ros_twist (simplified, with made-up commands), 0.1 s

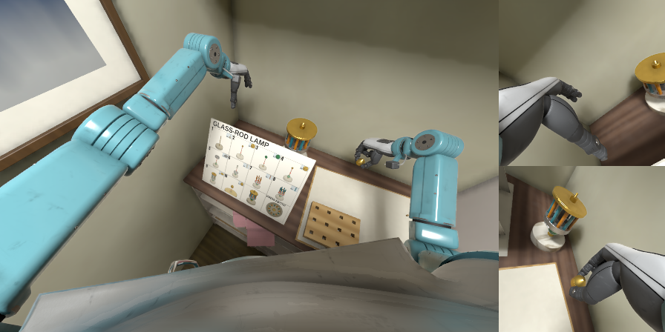R 409 -473 200, -1 0 -100, 99 11 -1, 10, tips 15 29 124, 15 63 125, 7 45 63. L 656 -57 355, 10 -11 -99, -80 58 -15, 96, tips 15 12 123, 21 -106 124, 4 -106 125. Base. Camera 99 -10 701, 57 -8 -82, -14 -99 0

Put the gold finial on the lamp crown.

right_twist: {linear: {x: 0.160, y: 0.142, z: 0.084}, angular: {x: 0.02, y: -0.04, z: 0.64}}
right_gripper: {position: 0.000}
right_thumb: {thumb_x: 0.000, thumb_y: 0.000, thumb_z: 0.000}
right_index: {index_x: 0.000, index_y: 0.000, index_z: 0.000}
right_middle: {middle_x: 0.000, middle_y: 0.000, middle_z: 0.000}
left_twist: {linear: {x: 0.000, y: 0.000, z: 0.000}, angular: {x: 0.00, y: 0.00, z: 0.00}}
left_gripper: {position: 0.096}
left_thumb: {thumb_x: 0.000, thumb_y: 0.000, thumb_z: 0.000}
left_index: {index_x: 0.000, index_y: 0.000, index_z: 0.000}
left_middle: {middle_x: 0.000, middle_y: 0.000, middle_z: 0.000}
cmd_vel: {linear: {x: 0.000, y: 0.000}, angular: {z: 0.00}}
